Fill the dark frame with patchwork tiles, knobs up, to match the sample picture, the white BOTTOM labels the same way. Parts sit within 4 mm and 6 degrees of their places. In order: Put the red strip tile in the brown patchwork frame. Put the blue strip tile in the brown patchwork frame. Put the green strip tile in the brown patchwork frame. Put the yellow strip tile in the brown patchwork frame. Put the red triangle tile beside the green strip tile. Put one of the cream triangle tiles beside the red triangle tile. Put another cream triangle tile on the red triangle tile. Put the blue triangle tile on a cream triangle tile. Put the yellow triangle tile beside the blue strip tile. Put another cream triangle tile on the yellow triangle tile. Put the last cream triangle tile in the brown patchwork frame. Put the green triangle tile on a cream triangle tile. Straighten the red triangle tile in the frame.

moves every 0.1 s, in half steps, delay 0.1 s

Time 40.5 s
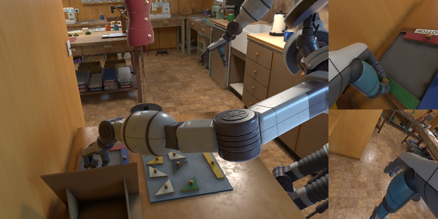C527 R578634682501600500403501524119t521486652i530630654m506630655e680500650 L427679469501600500596499470004t521461653i524427655m508446589e547599403

L502482499501500502500t500505500i499495500
L507464501501504502500t500504500i499493500m500500502
L530450503501514502500t500502500m500500503
L560448508500528500500t501500500
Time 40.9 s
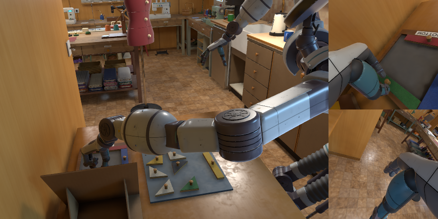C527 R578634682501600500403501524119t521486652i530630654m506630655e680500650 L428674470500600500595500468011t521465653i523421655m508446590e549597400

L591464508500542500500m500500502e546484439
L613482511502556499500e553492436
L623496513502562499500e557502436
L623500513501562497500e553506445
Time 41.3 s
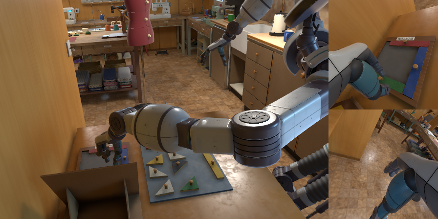C527 R579634682500600500403501524119t521486652i530630654m506630655e680500650 L444667471499600500583501445012t521465653i523419655m509446592e557595390

L623504514501562497500e545510455
L622500515501562497500e543508461
L623502514500564496500e536510469
L623502513502564495500e533508472
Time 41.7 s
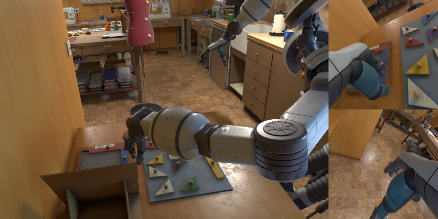C527 R578634682500600500403501524119t521486652i530630654m506630655e680500650 L469667474498600499552501415012t521465653i523419655m509446592e567596380

L623502513502562495500e529506477
L623502513500562496500e524504481
L623502513500564496500e520506486
L623502514501564497500e518502487
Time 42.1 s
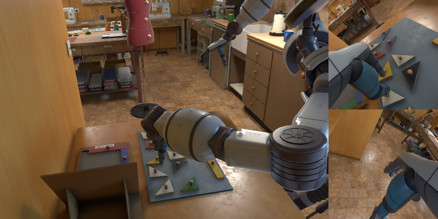C527 R578634682500600500403501524119t521486652i530630654m506630655e680500650 L494668477498600500511500401012t521465653i523419655m509446592e574597374

L623502514501562497500e512500492
L623502514500562496500e508502494
L623500513500562496500e504506498
L621504513498562496500e498504501
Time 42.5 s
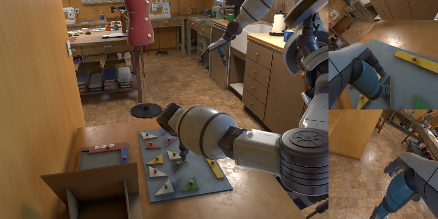C527 R578634682501600500403501524119t521486652i530630654m506630655e680500650 L519668480498600500467500406012t521465653i523419655m509446592e578598371

L606510512498556496500e490502507
L588516510498546496500
L562524507500528496500
L538530504
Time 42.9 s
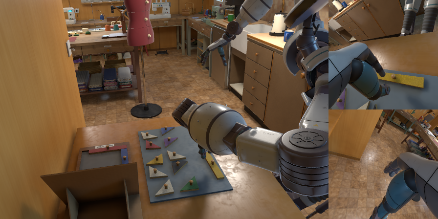C527 R578634682501600500403501524119t521486652i530630654m506630655e680500650 L543670482498600500432499427012t521465653i523419655m509446592e577599372

L516522501
L506510499499500498500
hold
hold
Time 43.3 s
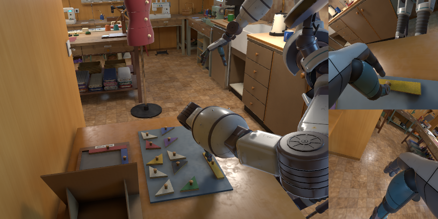C527 R578634682501600500403501524119t521486652i530630654m506630655e680500650 L546673483500600500430500429012t521465653i523419655m509446592e577600372

L500506504
L501516506
L501524506
L500526504
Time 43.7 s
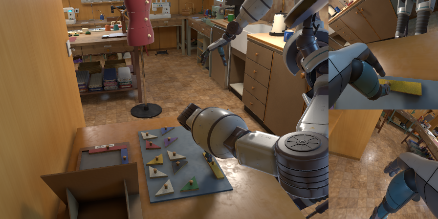C527 R578634682501600500403501524119t521486652i530630654m506630655e680500650 L546676484500600500430500429012t521465653i523419655m509446592e576601373

L499522503
L500516500
L500508500
hold
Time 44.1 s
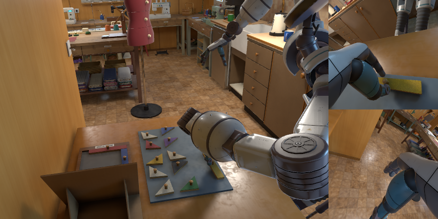C527 R578634682501600500403501524119t521486652i530630654m506630655e680500650 L546680484500600500430500429012t521465653i523419655m509446592e576602373

hold
Lt500499500i500502500
Lt500495500i501505500
hold
Lt500496500i501505500
Lt500496500i500505500
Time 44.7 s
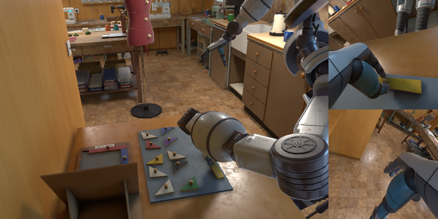C527 R578634682501600500403501524119t521486652i530630654m506630655e680500650 L546680484500600500430500429005t522460653i524424655m509446592e576602373

Lt500496500i500505500
Lt500501500i500501500
Lt500499499i501502499m500500499
Lm500500497
Lt500496499i500504499
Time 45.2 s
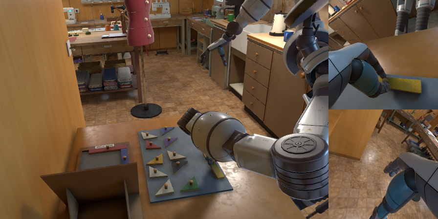C527 R578634682501600500403501524119t521486652i530630654m506630655e680500650 L546680484500600500430500429003t522460653i524427655m509446592e576602373

Lm500500497
hold
hold
L500480500
L497458499
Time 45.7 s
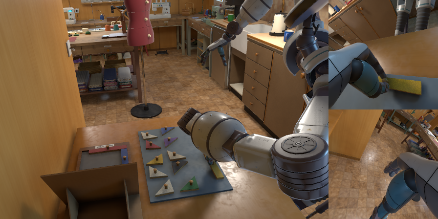C527 R578634682501600500403501524119t521486652i530630654m506630655e680500650 L546679484500600500430500429002t521459653i524428655m509446588e576602373

L480434501500490500500
L461428502500478500500e504476496
L433442504499462498500e501478497
L414466507499446498500e501482497
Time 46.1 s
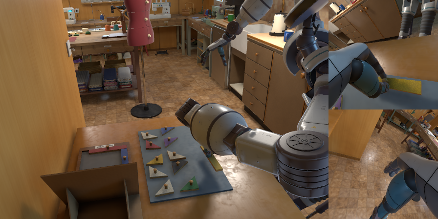C527 R579634682500600500403501524119t521486652i530630654m506630655e680500650 L541666484500600500438500422002t521459653i524428655m509446588e577598372

L405488507500438500500
L403496506501438502500
L404500505501438502500
L405502507501436502500
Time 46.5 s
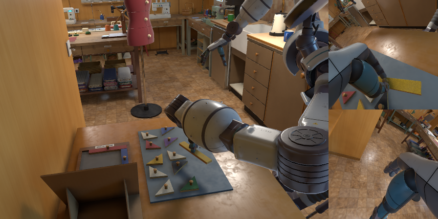C527 R578634682501600500403501524119t521486652i530630654m506630655e680500650 L524663485501600500471500404002t521459653i524428655m509446588e577597372

L403502508501436502500e490494507
L403502508501436502500e484492513
L403502506499436503500e482492513
L403502506499436503500e478498518
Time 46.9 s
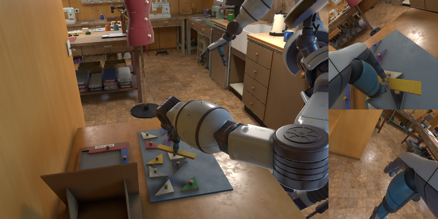C527 R578634682501600500403501524119t521486652i530630654m506630655e680500650 L502663487502600500521500402002t521459653i524428655m509446588e573596375

L403500508500438504500e476496519
L404502505500438504500e469496527
L405502507499436503500e464494531
L403500508499436503500e459498538
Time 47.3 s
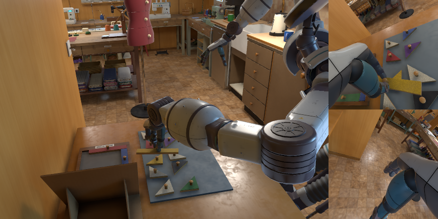C527 R578634682501600500403501524119t521486652i530630654m506630655e680500650 L482663488502600500561499421002t521459653i524428655m509446588e566595381

L403502508497436504500e456500542
L403502506497438504500e450502552
L403504508497438504500e448502557
L402500509497436504500e445500565
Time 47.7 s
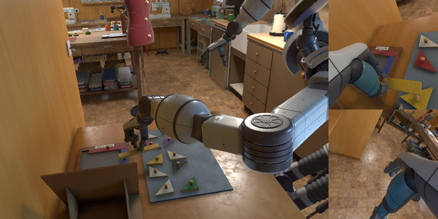C527 R578634682501600500403501524119t521486652i530630654m506630655e680500650 L462663489502600501589499455002t521459653i524428655m509446588e556595391

L403502508497436504500e443502573
L403500508497436504500e442504580
L403502508497436504500e442504589
L403502508497436504500e441504601
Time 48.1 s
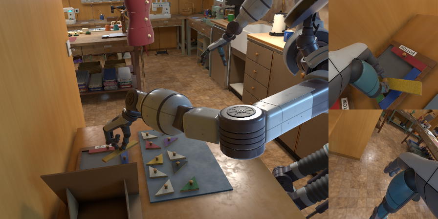C527 R578634682501600500403501524119t521486652i530630654m506630655e680500650 L444663490501600501600499493002t521459653i524428655m509446588e547595402

L402500509496438502500e444502611
L403504508496438502500e444504624
L404506510496438502500e448508638
L408510508496440502500e454512650
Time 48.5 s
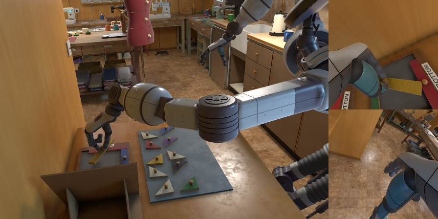C527 R578634682501600500403501524119t521486652i530630654m506630655e680500650 L424663491501600501593498537002t521459653i524427655m509446588e536596425

L419524507496448502500e464520652
L434540506495460503500e476528644
L458550505495478503500e489530604
L479546504497492504500
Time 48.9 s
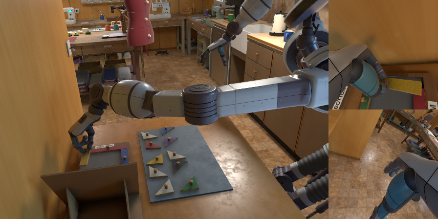C527 R578635682501600500403501524119t521486652i530630654m506630655e680500650 L406669493502600501572498570002t521459653i524427655m509446588e528601460

L493530499
L499514498
hold
L500500500498500501500
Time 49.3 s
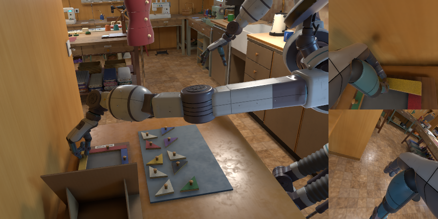C527 R578634681501600500403501524119t521486652i530630654m506630655e680500650 L405674493500600501571499571002t521459653i524427655m509446588e528603462

hold
hold
L499504498497498504500
L498506496496496506500
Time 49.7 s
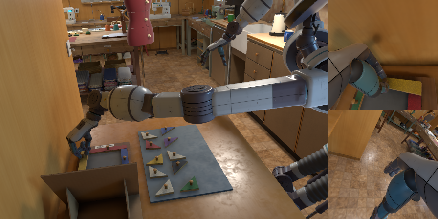C527 R578634682501600500403501524119t521486652i530630654m506630655e680500650 L405674493500600500571500571002t521459653i524427655m509446588e528604462

L498510496497496504500
L499510498
L500512500
L500512500
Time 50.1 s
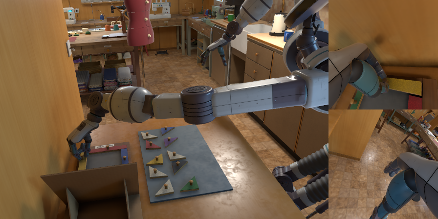C527 R578634682501600500403501524119t521486652i530630654m506630655e680500650 L404676492498600498569503572002t521459653i524427655m509446588e528605463

L500510500
L500508500
L497508499
L497508499
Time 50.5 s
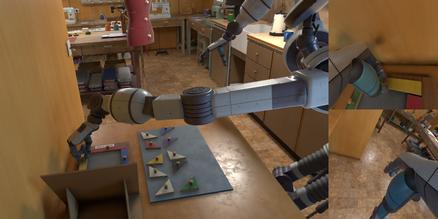C527 R578634682501600500403501524119t521486652i530630654m506630655e680500650 L404678492498600498569503572002t521459653i524427655m509446588e528606463

L500508500
L500500500
hold
hold
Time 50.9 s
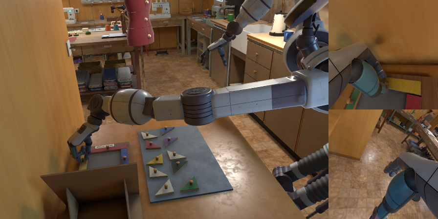C527 R579634682501600500403501524119t521486652i530630654m506630655e680500650 L404679492498600498569503572002t521459653i524428655m509446588e528606464

hold
hold
hold
Lt501497500
Lt501499500i500501500
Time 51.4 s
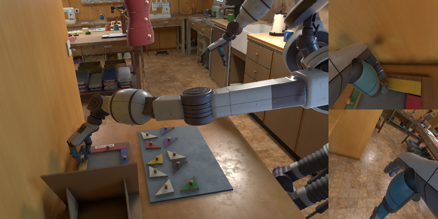C527 R578634682501600500403501524119t521486652i530630654m506630655e680500650 L404679492498600498569503572002t521459653i524428655m509446588e528606464

L500498500t500500499i500499500
Lt500500499
L500496500t500501500i500499500
Lt500501500i500499500
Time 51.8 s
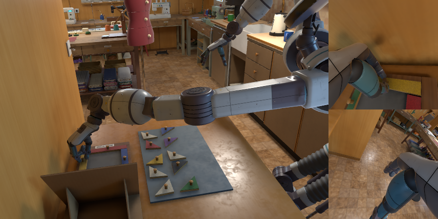C527 R578634682501600500403501524119t521486652i530630654m506630655e680500650 L404678492498600498569503572003t521460653i524426655m509446588e528606464

L500494500t500502500i500498500
L499484498503500496500t500505500i499494500m500500501
L503468501504500496500i499493500m500500502
L522452509503502496500m500500503
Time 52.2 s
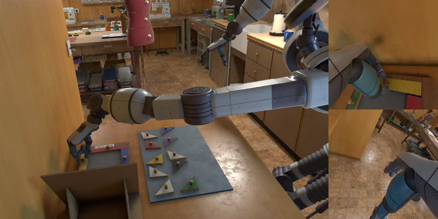C527 R578634682501600500403501524119t521486652i530630654m506630655e680500650 L404677492498600499569502572007t521463653i524424655m509446589e528605464

L547446519t501500501m500500503
L578458530500506500500
L600478539501508497500t500499500e512478411
L612494545501510497500e515484419
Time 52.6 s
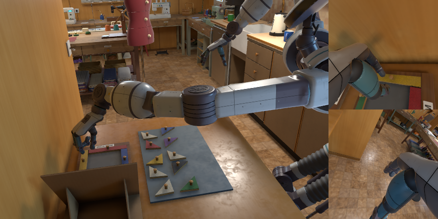C527 R578634682500600500403501524119t521486652i530630654m506630655e680500650 L413667496499600500570501571012t521465654i523419655m509446592e529600451

L613498547501508497500e514490435
L614504546500508496500e515498445
L613502547500508496500m500500501e513498458
L613500547500508496500e512500465
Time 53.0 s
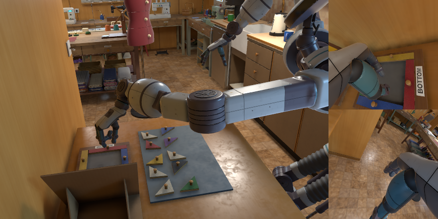C527 R578634682501600500403501524119t521486652i530630654m506630655e680500650 L439667506498600500575501566012t521465653i523419655m509446592e532598434

L613502547500508496500e509498473
L613502547500510496500
L610502546499510498500
L598510540499508498500
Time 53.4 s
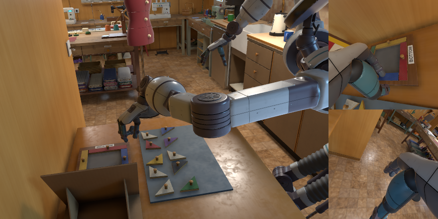C527 R578634682501600500403501524119t521486652i530630654m506630655e680500650 L459666515499600500579501562012t521465653i523419655m509446593e534598430

L581518533500506496500e499506503
L555526524
L530528516
L514522506
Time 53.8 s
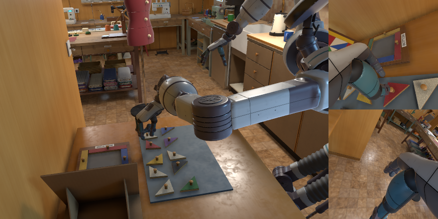C527 R579634682501600500403501524119t521486652i530630654m506630655e680501650 L475669521499600500581501558012t521465653i523419655m509446593e534600429

hold
hold
L500500500
L500502500
L501508502
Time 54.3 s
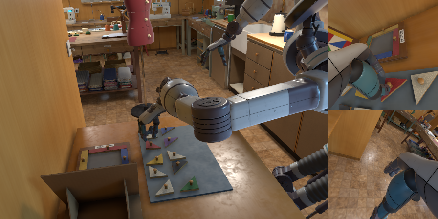C527 R578634682501600500403501524119t521486652i530630654m506630655e680501650 L477672522500600500581500558012t521465653i523419655m509446593e534601430

L503516501
L502524499
L502528499
L500524500
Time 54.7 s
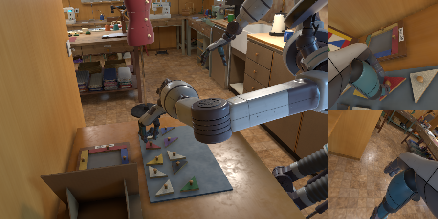C527 R578634682501600500403501524119t521486652i530630654m506630655e680501650 L477676522500600500581500558012t521465653i523419655m509446593e534604430

L500518500
L500510500
hold
hold
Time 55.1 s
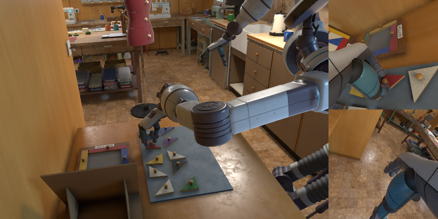C527 R578634682501600500403501524119t521486652i530630654m506630655e680501650 L478679522500600500581500558012t521465653i523419655m509446593e534605430

hold
Lt500497500i500505500
Lt500496500i501506500
Lt500496500i501507500
Lt500496500i501507500
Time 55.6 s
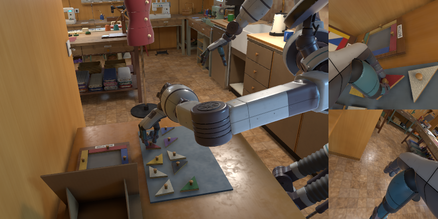C527 R578634682501600500403501524119t521486652i530630654m506630655e680501650 L478679522500600500581500558005t521461653i524424655m509446593e534605430

Lt500496500i501506500
Lt500496500
Lt500498499i500504498m500500499
Lt500499499m500500497
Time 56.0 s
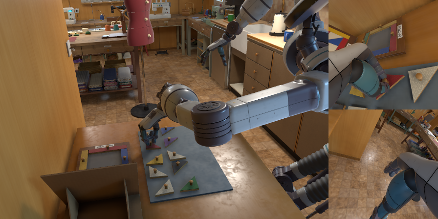C527 R578634682501600500403501524119t521486652i530630654m506630655e680501650 L478679522500600500581500558002t521460654i524428656m509446593e534605430

Li500503499
Lm500500497
hold
hold
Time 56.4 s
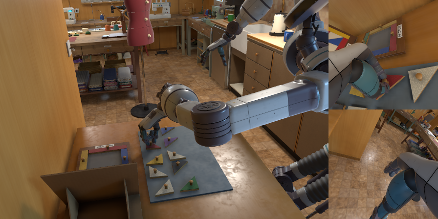C527 R578634682501600500403501524119t521486652i530630654m506630655e680501650 L478679522500600500581500558003t521460653i524428655m509446590e534605430

L500480500e499484498
L497460499e499472494
L484436490501508502500
L468432480500518500500
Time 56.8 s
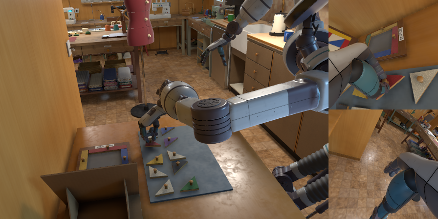C527 R578634682501600500403501524119t521486652i530630654m506630655e680501650 L476672522500600500583500556003t521461653i524428655m509446589e534601429

L445444467500536500500
L427466456500550500500e525472438
L417486450500556500500e530480431
L414494449503558501500e530490438
